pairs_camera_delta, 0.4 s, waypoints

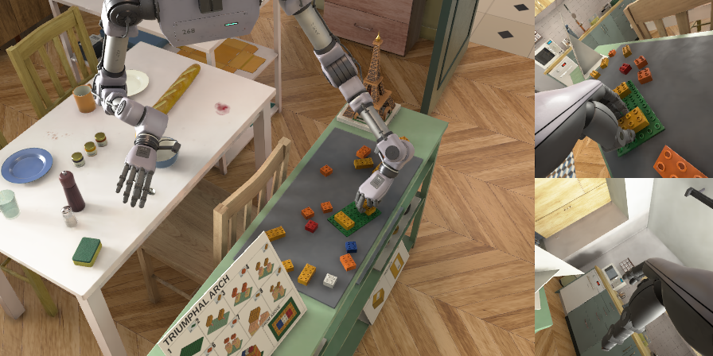R -335 53 1568, -28 96 8, 18 13 -97, 96, tips 15 -12 123, 26 105 124, 5 106 125, -16 106 122, -40 102 103. L 331 88 2013, 0 69 73, 79 -45 42, 25, tips 16 -27 124, 22 -67 125, 5 -67 125, -12 -43 56, -28 -40 51. Base. Camera 2356, -3 -69 -72

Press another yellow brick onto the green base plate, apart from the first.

R: position x=+0 y=+0 z=+0 | L: position x=-2 y=+0 z=+3 rotation rx=+0.0 ry=+0.1 rz=-0.1 grip=-15 thumb thumb_x=+6 thumb_y=-41 thumb_z=-20 index index_x=-2 index_y=+24 index_z=-9 middle middle_x=+0 middle_y=+20 middle_z=-9 ring ring_x=+0 ring_y=+0 ring_z=+0 little little_x=+0 little_y=+0 little_z=+0
